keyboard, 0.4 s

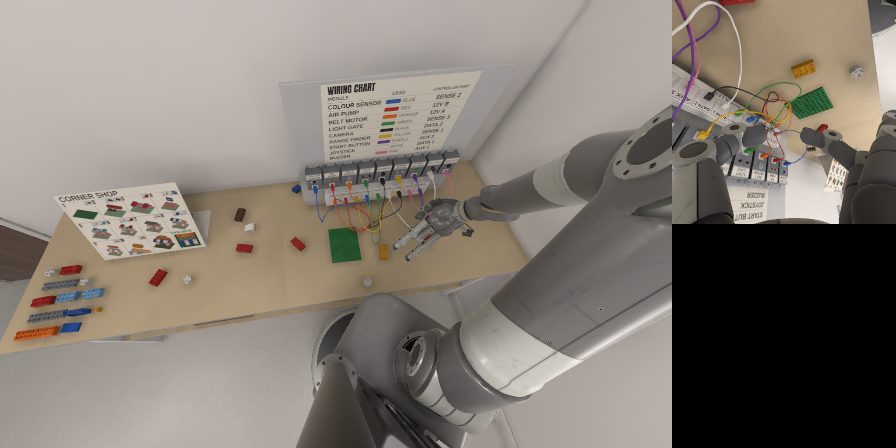R 274 689 369, -43 87 26, -52 0 -85, 40, tips 0 -33 158, 30 124 157, 0 30 160, -30 124 157. Base. Head 33 62. Camera 923, 0 88 47, 100 0 0

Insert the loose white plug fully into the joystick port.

esc
